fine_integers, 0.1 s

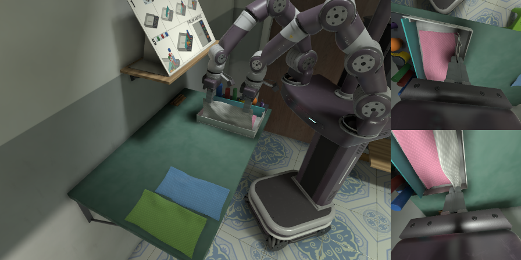R 489 -223 126, 11 -10 -99, 70 72 0, 2. L 359 -96 127, 6 -6 -100, 70 71 0, 2. Base. Camera 810 646 704, -21 -74 -64, -96 29 -1
48929,-22293,12639,11343,27826,-756,225,35948,-9601,12742,11557,28348,-516,239,0,0,0

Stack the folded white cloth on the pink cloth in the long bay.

48061,-23125,12132,11349,27825,-770,0,35187,-10529,12159,11677,28313,-526,0,11,17,1
